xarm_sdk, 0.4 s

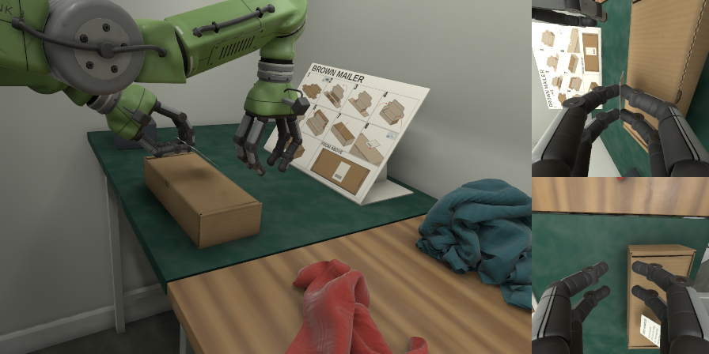R 507 -392 132, 0 0 -100, -82 58 0, 30, tips 18 -23 147, 18 23 146, -18 23 146, -18 -23 147. L 498 -222 142, 67 -49 -56, -47 31 -83, 0, tips 19 5 146, 18 -7 146, -18 -6 146, -18 5 146. Base. Camera -110 -603 371, 88 30 -38, 36 -93 9
right.set_servo_cartesian([507.2, -392.2, 132.1, -179.8, 0.0, -125.2])
right.set_gripper_position(199)
right.move_thumb(18.3, -22.8, 146.5)
right.move_index(18.4, 22.7, 146.4)
right.move_middle(-18.4, 23.1, 146.3)
right.move_ring(-18.4, -22.8, 146.9)
left.set_servo_cartesian([497.9, -222.2, 141.7, -124.1, -1.2, -125.5])
left.set_gripper_position(0)
left.move_thumb(18.7, 4.9, 145.7)
left.move_index(18.4, -6.5, 145.9)
left.move_middle(-18.4, -6.0, 146.5)
left.move_ring(-18.4, 5.2, 145.7)
base.move(0.0, 0.0, 0.0)

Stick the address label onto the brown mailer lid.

right.set_servo_cartesian([507.1, -392.3, 132.1, -179.7, 0.0, -125.2])
right.move_index(18.4, 22.8, 146.3)
right.move_middle(-18.4, 23.2, 146.2)
right.move_ring(-18.4, -22.4, 146.7)
left.set_servo_cartesian([483.5, -237.0, 141.7, -122.1, 0.0, -125.2])
left.move_thumb(18.7, -3.0, 142.2)
left.move_index(18.4, 8.4, 138.1)
left.move_middle(-18.4, 11.3, 137.6)
left.move_ring(-18.4, -8.6, 138.9)
base.move(-0.1, 0.1, 0.0)
